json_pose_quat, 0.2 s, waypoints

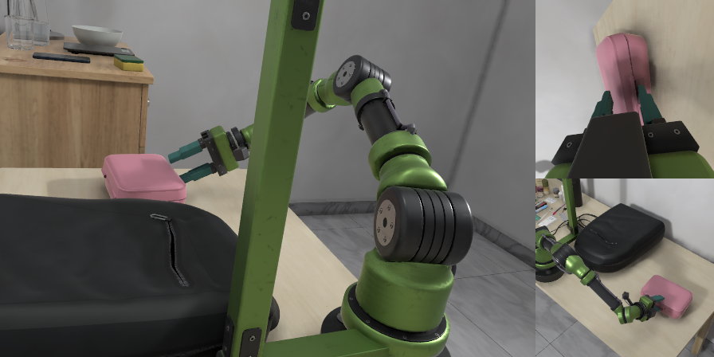R 565 157 71, 9 88 -47, 5 -47 -88, 47. Camera -362 371 423, 85 -39 -35, -37 -92 15
{"arm": {"position": [0.565, 0.157, 0.071], "rotation": [0.513, -0.857, 0.002, -0.050], "gripper": 0.047}}

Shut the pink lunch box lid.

{"arm": {"position": [0.566, 0.126, 0.084], "rotation": [0.512, -0.858, 0.002, -0.050], "gripper": 0.070}}
